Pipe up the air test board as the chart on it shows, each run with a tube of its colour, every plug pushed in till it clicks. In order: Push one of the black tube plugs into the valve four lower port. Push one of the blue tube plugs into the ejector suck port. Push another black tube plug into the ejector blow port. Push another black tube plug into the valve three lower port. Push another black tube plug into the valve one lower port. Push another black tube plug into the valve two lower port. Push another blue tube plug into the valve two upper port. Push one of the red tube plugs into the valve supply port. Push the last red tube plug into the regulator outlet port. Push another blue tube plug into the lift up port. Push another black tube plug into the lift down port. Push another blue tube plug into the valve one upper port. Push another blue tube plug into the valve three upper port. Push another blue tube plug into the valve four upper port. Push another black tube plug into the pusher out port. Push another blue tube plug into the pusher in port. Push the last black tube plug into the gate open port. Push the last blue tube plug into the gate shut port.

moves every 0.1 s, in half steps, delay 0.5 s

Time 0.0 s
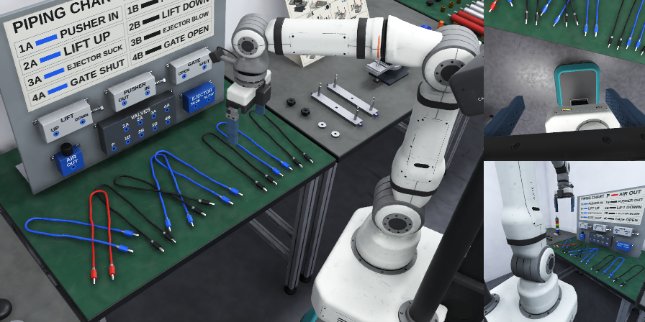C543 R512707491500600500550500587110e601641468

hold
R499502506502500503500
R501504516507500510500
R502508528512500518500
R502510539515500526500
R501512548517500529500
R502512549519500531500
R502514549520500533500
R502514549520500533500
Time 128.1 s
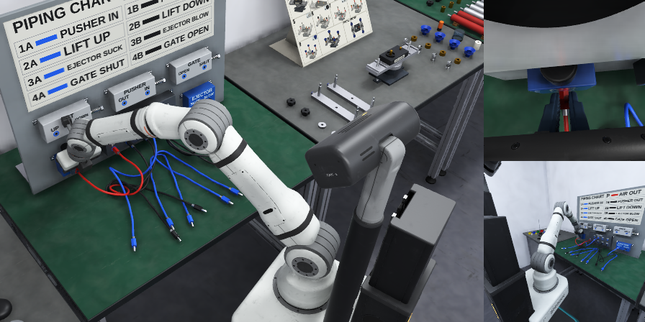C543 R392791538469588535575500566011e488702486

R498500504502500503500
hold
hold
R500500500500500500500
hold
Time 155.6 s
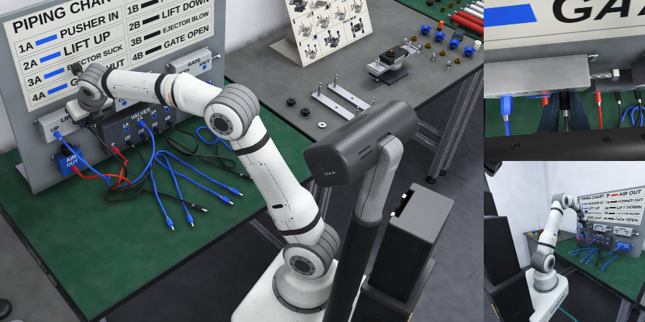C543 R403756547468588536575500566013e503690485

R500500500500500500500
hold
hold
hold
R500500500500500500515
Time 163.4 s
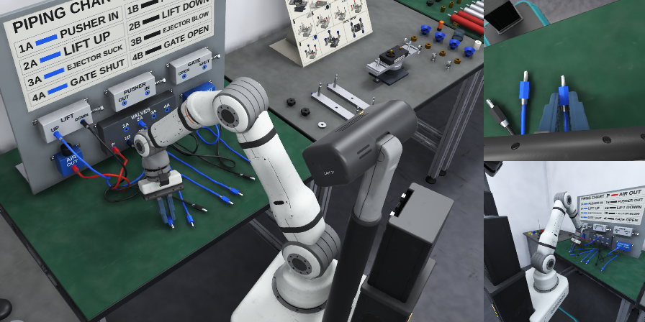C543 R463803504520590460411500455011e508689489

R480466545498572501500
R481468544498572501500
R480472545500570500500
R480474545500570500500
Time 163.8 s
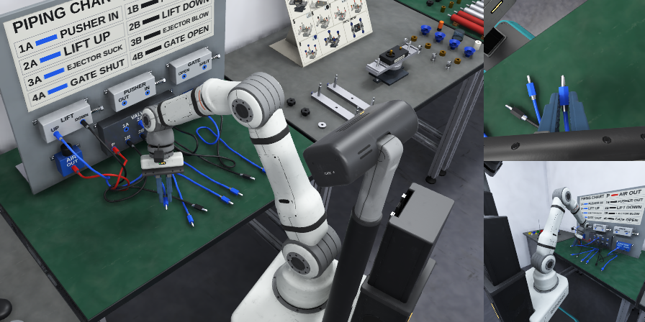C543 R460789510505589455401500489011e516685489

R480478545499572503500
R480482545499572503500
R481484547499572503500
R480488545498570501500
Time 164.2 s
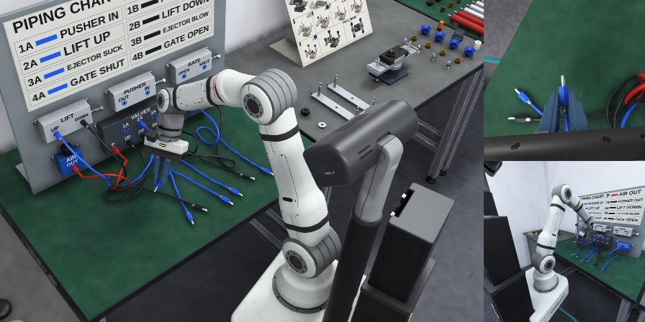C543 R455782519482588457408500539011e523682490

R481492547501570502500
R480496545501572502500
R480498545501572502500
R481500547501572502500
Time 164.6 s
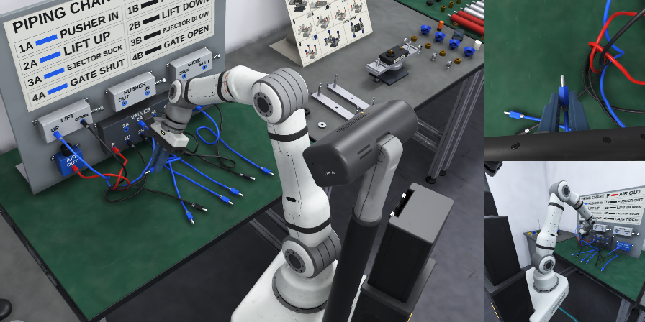C543 R451778528462588471439500579011e528680487

R481502547501572502500
R478504549501572502500
R473508552501570502500
R466514557501566502500
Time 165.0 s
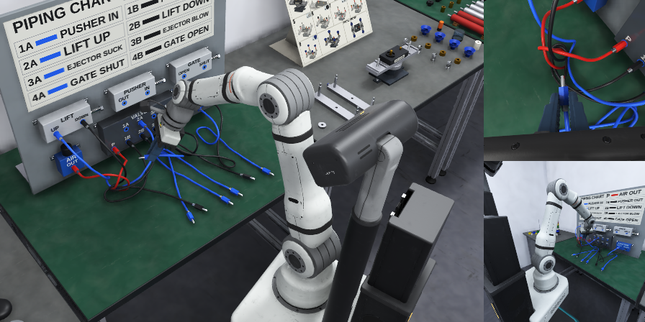C543 R447776538452587493485500599011e530679484

R462518557501560502500
R463520549501546502500
R470518537501530502500
R485510520501516502500
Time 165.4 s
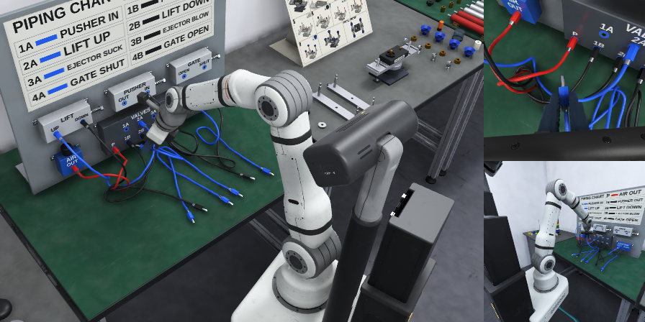C543 R443776548454587518536500593011e528679483

hold
R503498501500500500500
hold
hold
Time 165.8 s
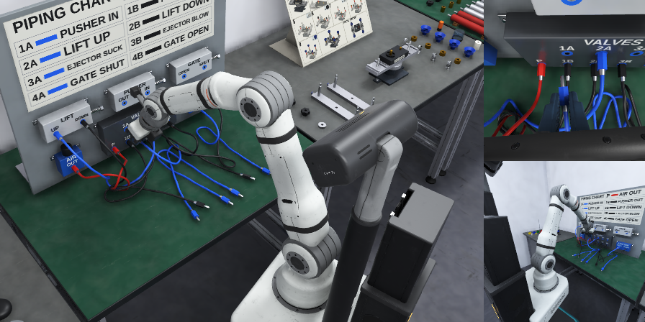C543 R435780559464586535570500572011e519683488

hold
R498498504
R494500509
R492500510
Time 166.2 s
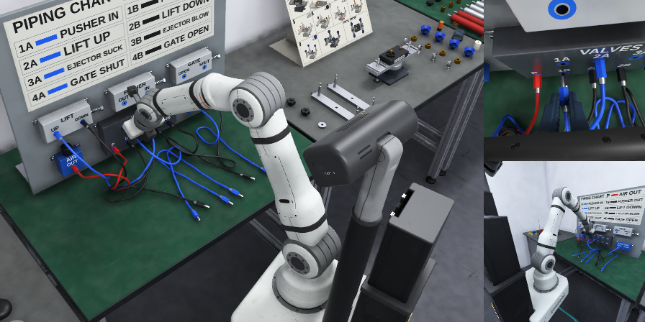C543 R433781561466586538574500567011e516685489

R494500509500502500500
R494500509
R492500510
R492500510
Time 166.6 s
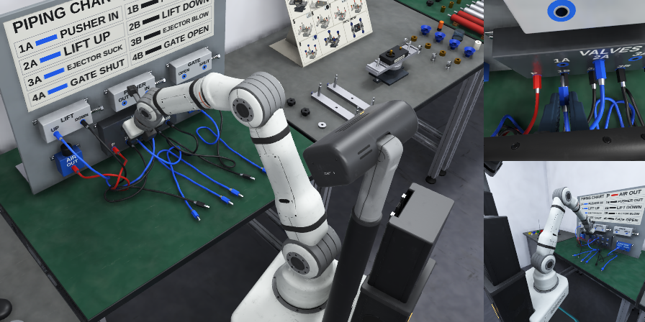C543 R433781562466586538574500567011e516685489

R494500509
R493500507
R491500508
R489500512
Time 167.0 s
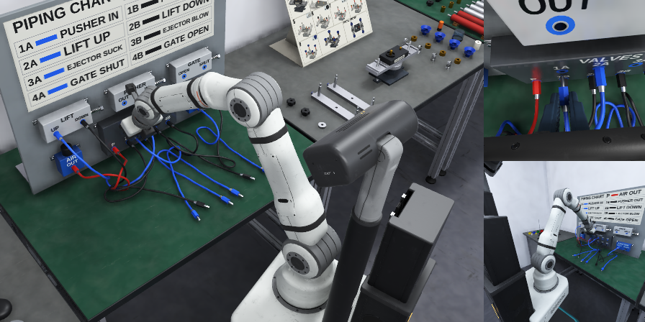C543 R431781564466586538575500566011e515686491

R489502512
R489502512
R489502512
R487502513
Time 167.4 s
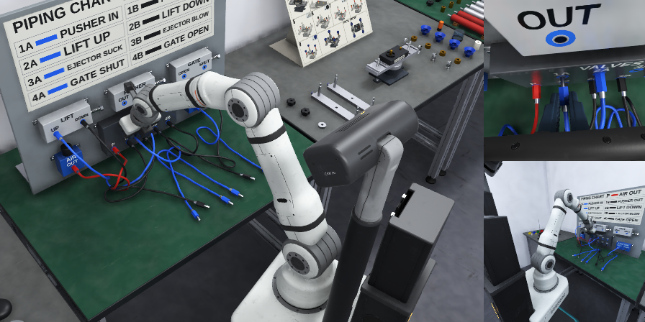C543 R430781565467586538575500566011e514687492

R484502516
R483502518
R485502517
R480502521
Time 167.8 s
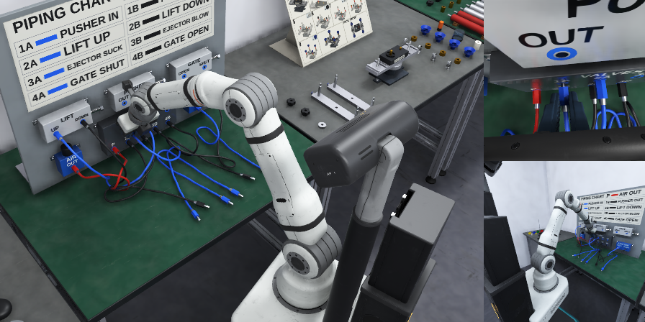C543 R429781567467587538575500566011e512688493

R498504504500500500500
R498504504502500503500
hold
hold
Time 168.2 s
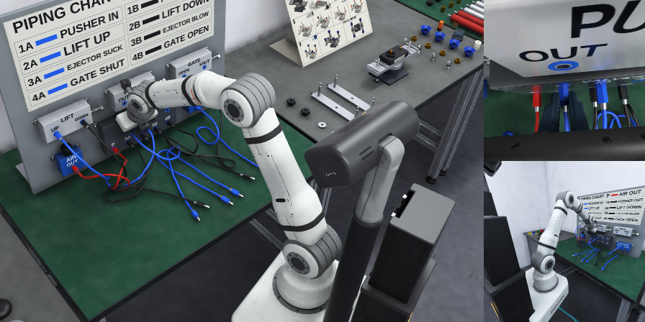C543 R428781568468587537575500566011e511689494

hold
hold
R495502503502500503500
hold
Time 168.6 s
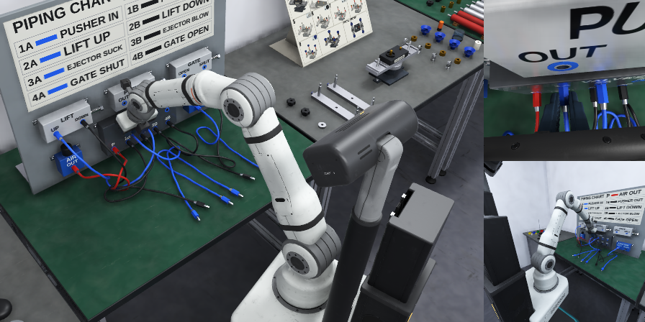C543 R428781568467587537575500566011e511689494

hold
R498500501500500500500
hold
hold
hold
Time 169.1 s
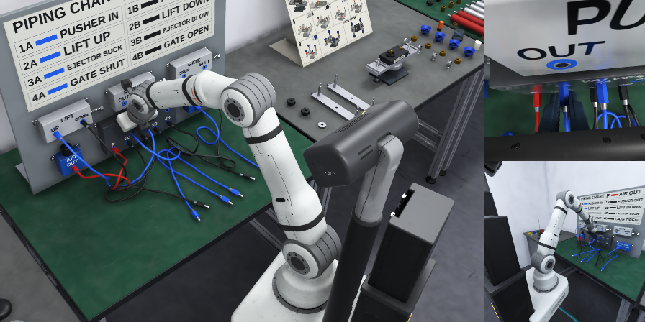C543 R428781568466587537575501566011e512689494

R500500500500500500500
hold
hold
hold
R500500500500500500517
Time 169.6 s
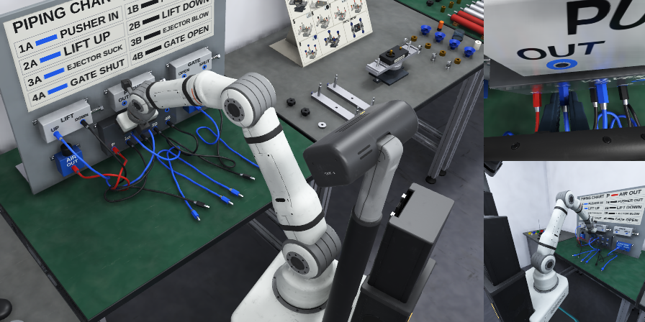C543 R428781568467587537575500566011e512689494

hold
hold
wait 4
R506488494501500502500
R515468483
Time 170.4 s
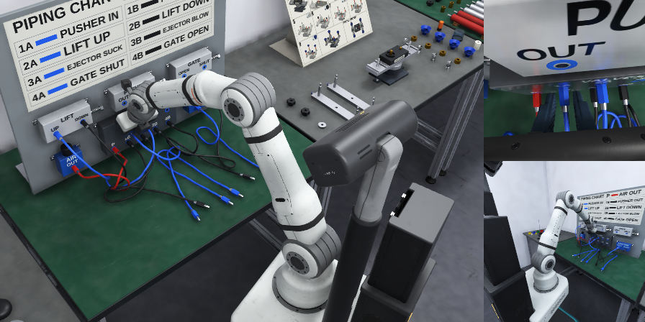C543 R428781568467587537575500566027e512689494

R539454471503514501500
R570454465502536499500
R588468469500554500500
R594486478500566500500
R590502487500572500500
R587506489500574500500
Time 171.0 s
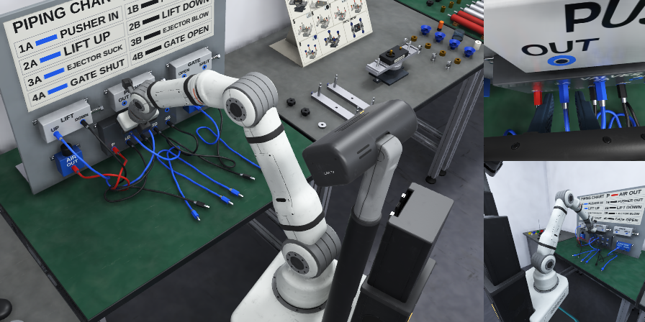C543 R429778566466586537575501566028e514687492

R588508491499574498500
R588512491499574498500
R588514491499574498500
R588514491500572500500
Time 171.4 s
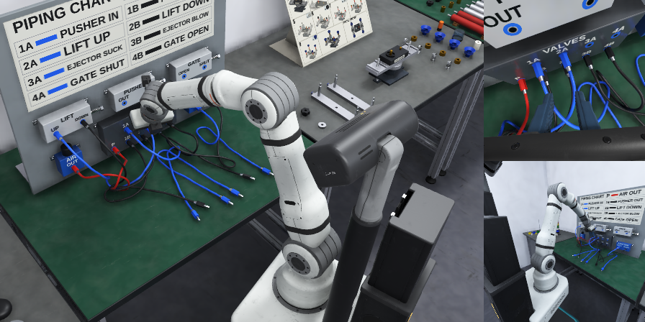C543 R445772560480586547593501538028e523680483

R585516491500572500500
R584518492499574498500
R584520492499574498500
R584520492499572498500
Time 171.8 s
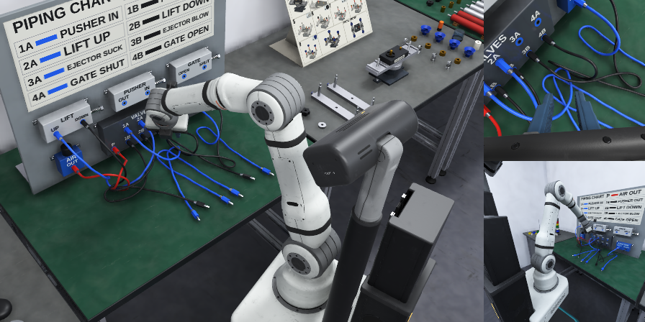C543 R463773558506586550599501487028e525679481

R584520492500572500500
R580524494500572500500
R580526494499572498500
R580526494499572498500
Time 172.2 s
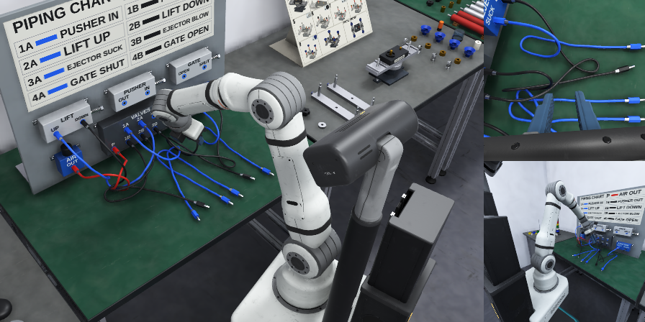C543 R481776557530586541580501440028e525680483

R580528494500572500500
R580530494500570500500
R579534495500570500500
R579538495500572500500
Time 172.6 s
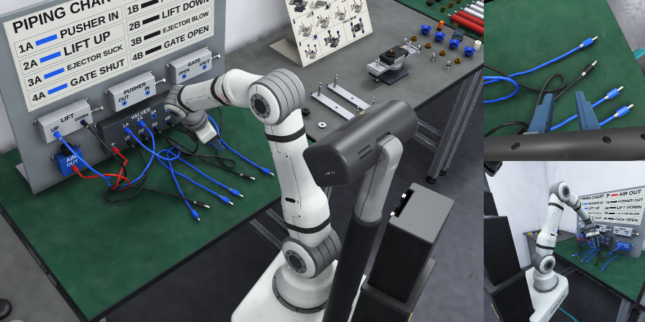C543 R498781555546587520539501408028e526681488

R566538494500560500500
R548534496500544500500
R525522498499524498500
R512508499499510498500
